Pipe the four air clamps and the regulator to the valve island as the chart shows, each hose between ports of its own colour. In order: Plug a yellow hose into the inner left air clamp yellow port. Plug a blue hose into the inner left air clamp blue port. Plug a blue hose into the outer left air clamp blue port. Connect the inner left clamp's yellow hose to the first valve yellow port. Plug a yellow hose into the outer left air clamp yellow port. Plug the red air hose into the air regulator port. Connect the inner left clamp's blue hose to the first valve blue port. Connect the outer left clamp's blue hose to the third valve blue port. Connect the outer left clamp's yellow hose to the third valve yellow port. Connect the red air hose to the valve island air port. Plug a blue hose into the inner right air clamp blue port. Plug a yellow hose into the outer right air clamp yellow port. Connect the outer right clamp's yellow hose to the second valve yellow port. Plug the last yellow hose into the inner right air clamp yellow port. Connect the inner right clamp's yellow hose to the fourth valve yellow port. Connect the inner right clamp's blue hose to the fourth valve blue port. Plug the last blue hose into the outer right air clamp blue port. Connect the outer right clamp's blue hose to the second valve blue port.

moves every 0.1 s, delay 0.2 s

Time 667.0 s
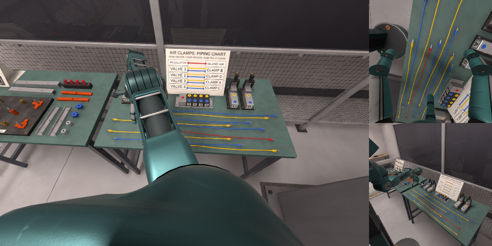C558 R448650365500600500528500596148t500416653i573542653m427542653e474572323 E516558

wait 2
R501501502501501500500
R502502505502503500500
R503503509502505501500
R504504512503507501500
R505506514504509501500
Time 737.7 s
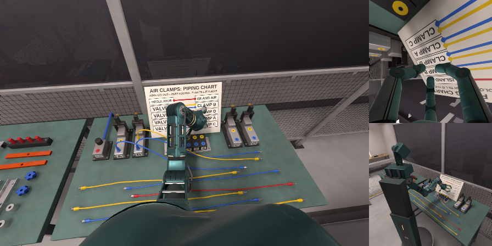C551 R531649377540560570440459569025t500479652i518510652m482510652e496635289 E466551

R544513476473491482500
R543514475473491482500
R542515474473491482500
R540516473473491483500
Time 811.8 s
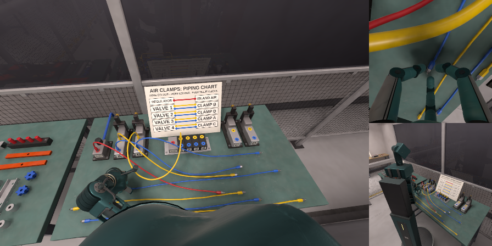C551 R433679298503600507504507400025t500479653i518510652m482511652e483650246 E466551

hold
R501504499
R501508498500499500500
R501511498
R501512498
R501510498501500500500
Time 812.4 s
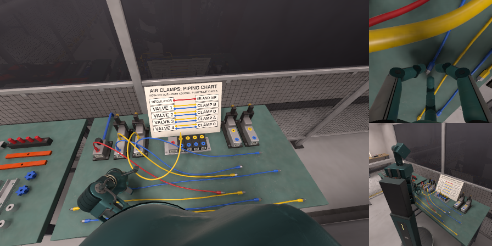C551 R433681297503600507505506400025t500479653i518510652m482511652e485650245 E466551

R500507499
R500504500
hold
hold
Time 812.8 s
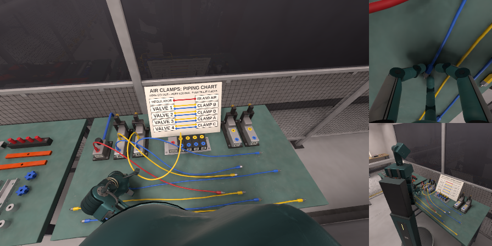C551 R433684297503600508505507400025t500479653i518510652m482510652e486650244 E466551

Rt500506500i496498500m503499501
hold
Rt500506500
Rt500500499i496498500m499501500
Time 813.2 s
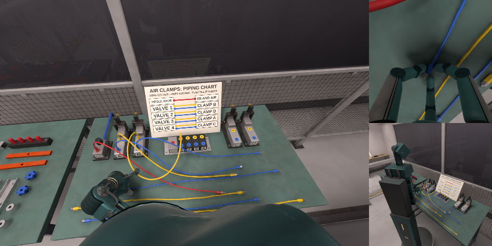C551 R433684297503600507505507400020t500483653i516509652m484509652e486650244 E466551

Rt500500499i496498500
Rt500508496i493496496m507496497
Rt500509497i495497497
Ri495497497
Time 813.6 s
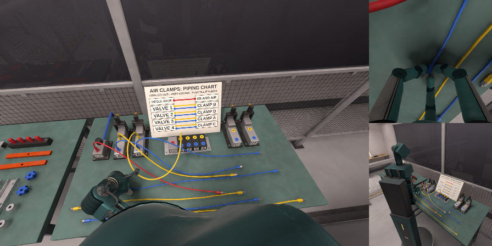C551 R433684297503600507505507400017t500483652i513507652m484509651e486650244 E466551

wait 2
R501501499
R501501497499499499500
R501500493499497499500
R502500486500496500500
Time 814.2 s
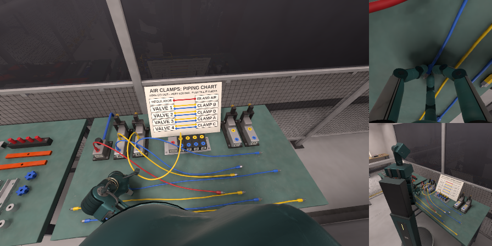C551 R433684297503600508505508400013t500484653i511506651m487508651e486650244 E466551

R503500481500494500500
R502500479500493500500
R502500479500493500500
R502500480500494500500
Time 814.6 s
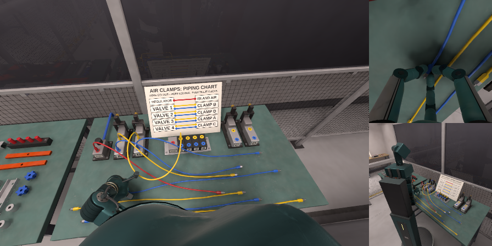C551 R434684291503600508512507401012t500484653i511506651m488507651e491650241 E466551

R502500482499494500500
R501500487499496500500
R501500492500498500500
R500500497500499500500
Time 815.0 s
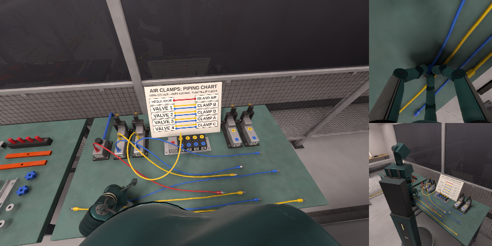C551 R435684282502600508521507403012t500484653i511506651m488507650e496650239 E466551

hold
hold
R500500500
hold
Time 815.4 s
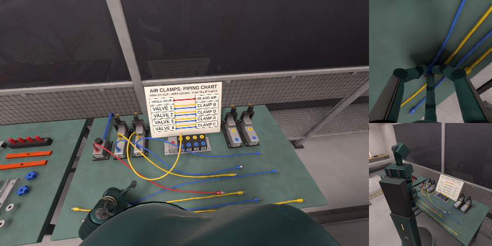C551 R435684281502600508522507403011t500484653i511506651m488507650e496650239 E466551

Rt500506497m502499499
Rt500502498i501501500m499501500
Rt500497499i506503501m495503501
Rt500495500i507504502m494504502
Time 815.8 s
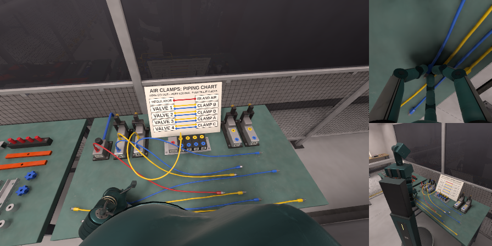C551 R435684281502600508522507403012t500484653i511506651m488507650e496650239 E466551

Rt500495500i508504501m494504502
Ri504502501m494503502
Rm494503502
Rm495503502
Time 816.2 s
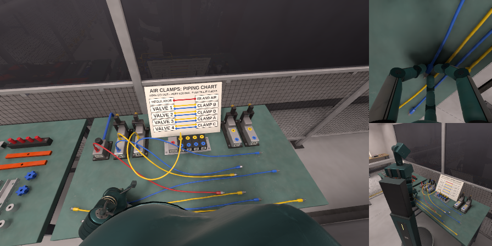C551 R435684281502600508522507403023t500479652i518510652m484509651e496650239 E466551

R500499500m495503502
R500495500
R500488500m496502502
R500480500m501500500
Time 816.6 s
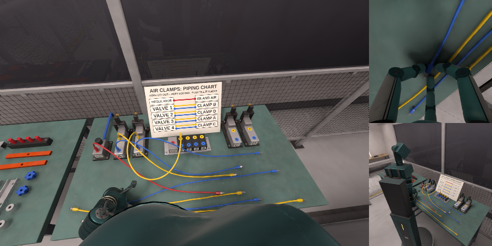C551 R435684281502600508522507403027t500479652i519511653m481511653e496650239 E466551

R500475500m502499499
R499472500m503498499
R500471500
R500472500
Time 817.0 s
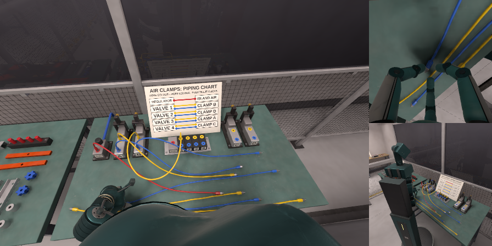C551 R435675281502600508522507403028t500479652i519511653m480512653e491650241 E466551

R500476500
R500483500
R500490500
R500496500
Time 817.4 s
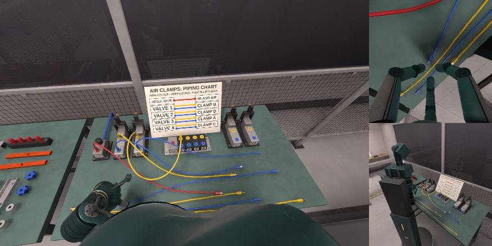C551 R435663281501600508522508403026t500479652i519511653m481511653e485650243 E466551

hold
hold
R506502501501501498500
R515503503502503497500
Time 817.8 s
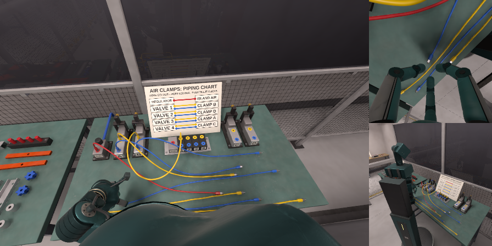C551 R435662281502600508522507403026t500479652i519511653m482511653e484650243 E466551

R527505506504507494500
R538507508505510492500
R548508509506513489500
R555508511507515488500
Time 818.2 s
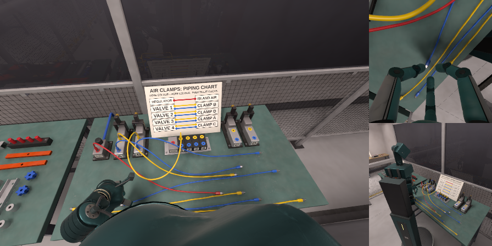C551 R443663283509599512516510402026t500479652i519511653m482511653e490650241 E466551

R557505512507517488500
R557503513507519488500
R557500515506521489500
R557498518505522490500
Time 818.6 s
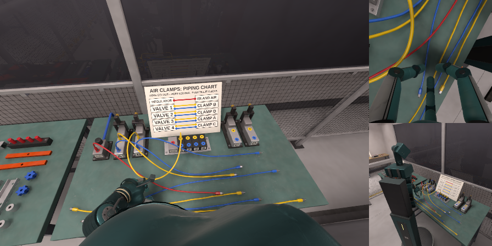C551 R467666288528595516495518402026t500479652i519511653m482511653e501650236 E466551

R556496520506522492500
R556496522507522494500
R555496524508521495500
R555496525509519495500
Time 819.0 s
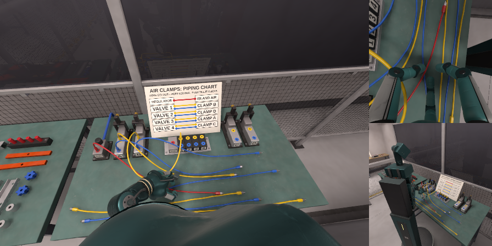C551 R496665296545589510463529412026t500479652i519511653m482511653e501650231 E466551

R554497527510517496500
R554499528511516496500
R553501529512514495500
R553502530513513494500
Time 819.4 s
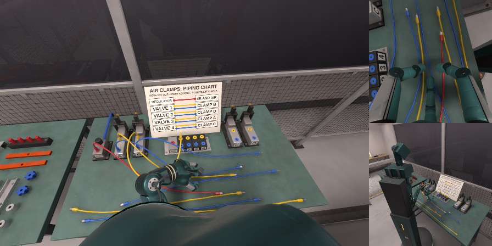C551 R517664306551585508445540427026t500479652i519511653m482511653e496650232 E466551

R553502530513512493500
R553503530512511493500
R552504531512510494500
R552505531512509494500
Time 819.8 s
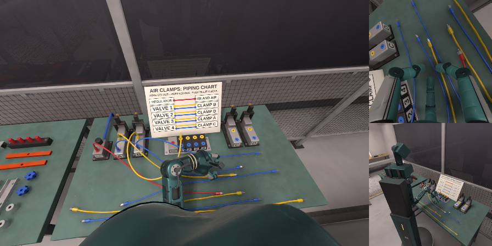C551 R543665319561578511436557449026t500479652i519511653m482511653e494650241 E466551

R553505531512508493500
R553505531511508493500
R553505531510507494500
R552504530510506494500
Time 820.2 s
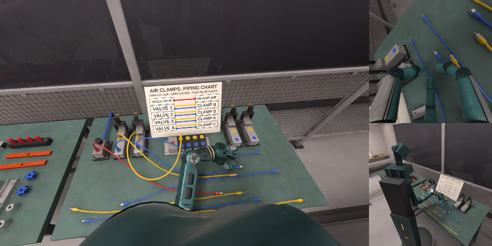C551 R563667330569571514436569466026t500479652i519511653m482511653e498649255 E466551

R547504527509505495500
R540503523508504496500
R529501517506503497500
R518500511504502498500
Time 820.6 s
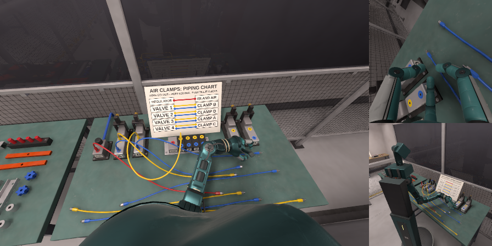C551 R586669343576563516439577482026t500479652i519511653m482511653e506644269 E466551

R508500506
hold
R500500500
hold
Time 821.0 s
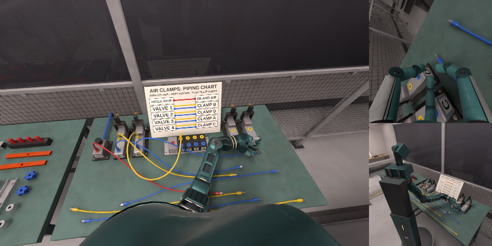C551 R591669346577561517440579486026t500479652i519511653m482511653e509642274 E466551

hold
hold
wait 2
R504504499
R508509499
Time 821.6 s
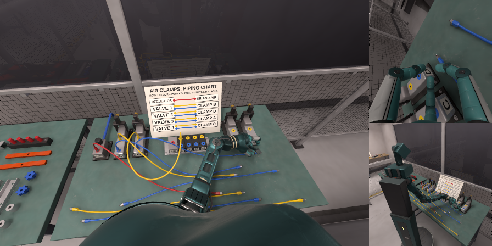C551 R591669346577561517440579486026t500479652i519511653m482511653e509642274 E466551

R514515498501501500500
R519520497
R518521497500502500500
R514519496500503501500
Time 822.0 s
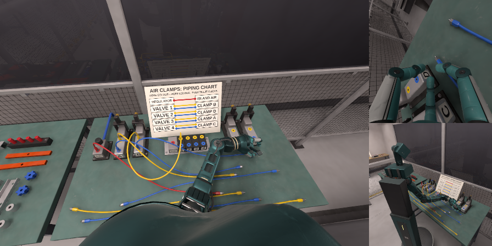C551 R596674345577561517440579487026t500479652i519511653m482511653e512640275 E466551

R508512495500506500500
R503507494500508500500
R500504497500508500500
R500502500500507500500
